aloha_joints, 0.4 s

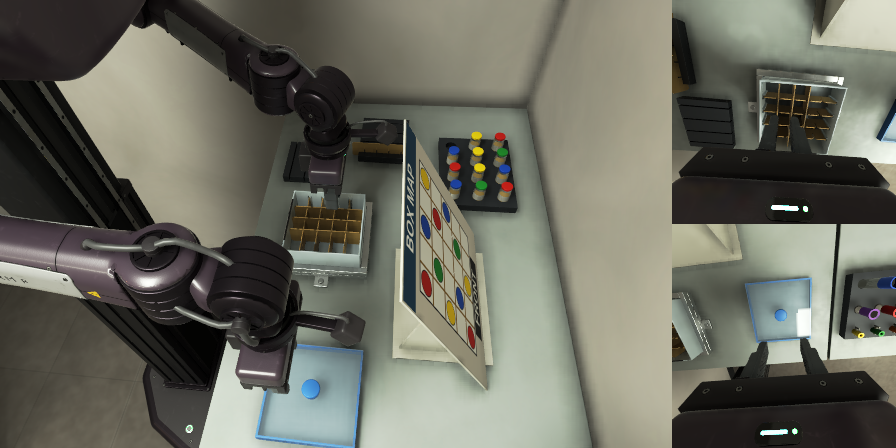R joints -34 -1 1 122 -2 -88 0, 276 -229 142, -1 0 -100, -1 -100 0, 46. L joints -18 10 -33 105 13 -85 20, 300 81 96, 0 0 -100, -1 -100 0, 16. Torso joints 945. Base. Camera 392 -420 708, -11 58 -80, 99 11 -5
[-0.306, 0.177, -0.572, 1.834, 0.234, -1.480, 0.355, 0.15, -0.601, -0.020, 0.026, 2.128, -0.030, -1.532, 0.004, 0.42, 0.945, 0.000, 0.000, 0.000]

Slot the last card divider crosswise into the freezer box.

[-0.372, 0.063, -0.187, 1.853, 0.083, -1.478, 0.095, 0.15, -0.600, -0.020, 0.026, 2.128, -0.029, -1.532, 0.005, 0.42, 0.945, 0.000, 0.000, 0.000]
